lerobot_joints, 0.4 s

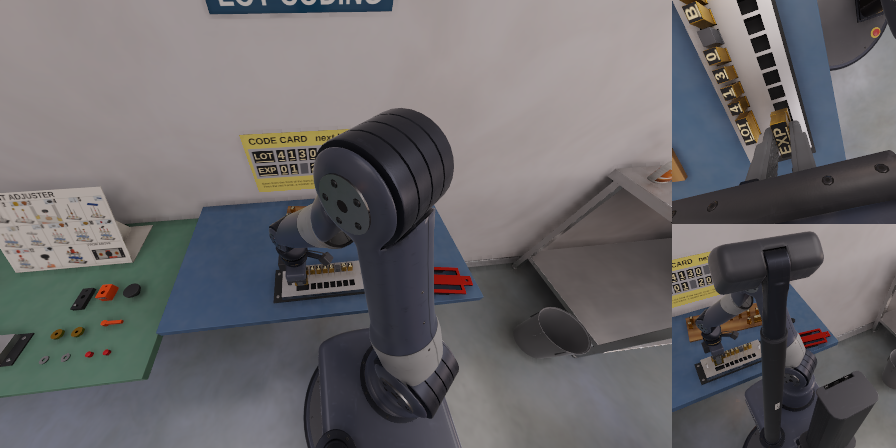R joints -39 27 110 1 43 128, 329 218 92, -1 0 -100, -100 0 1, 15. Torso joints 542. Base. Head -6 50. Camera 17 146 713, 63 -7 -77, -11 -99 0
{"j1.pos": -38.6, "j2.pos": 27.4, "j3.pos": 110.1, "j4.pos": 0.7, "j5.pos": 42.7, "j6.pos": 128.3, "grip.pos": 14, "t1.pos": 541.9, "forward.pos": 0.0, "left.pos": 0.0, "turn_left.pos": 0.0, "pan.pos": -6.2, "tilt.pos": 50.4}

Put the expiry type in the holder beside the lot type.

{"j1.pos": -39.4, "j2.pos": 30.4, "j3.pos": 110.6, "j4.pos": -0.4, "j5.pos": 39.3, "j6.pos": 129.8, "grip.pos": 0, "t1.pos": 542.0, "forward.pos": 0.0, "left.pos": 0.0, "turn_left.pos": 0.0, "pan.pos": -6.3, "tilt.pos": 50.4}
